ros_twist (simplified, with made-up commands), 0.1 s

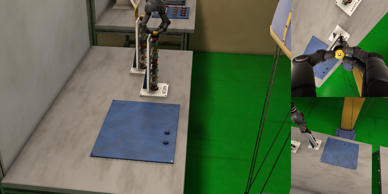R 640 -496 338, 0 0 -100, -90 -43 0, 18, tips 0 -23 158, 15 17 161, -15 20 161. Base. Camera 666 1321 1022, 1 -86 -51, -100 -1 0

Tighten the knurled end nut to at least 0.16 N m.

twist: {linear: {x: 0.006, y: 0.005, z: 0.001}, angular: {x: 0.00, y: 0.00, z: -1.72}}
gripper: {position: 0.003}
thumb: {thumb_x: 0.000, thumb_y: 0.000, thumb_z: 0.000}
index: {index_x: 0.000, index_y: 0.000, index_z: 0.000}
middle: {middle_x: 0.000, middle_y: 0.000, middle_z: 0.000}
cmd_vel: {linear: {x: 0.000, y: 0.000}, angular: {z: 0.00}}
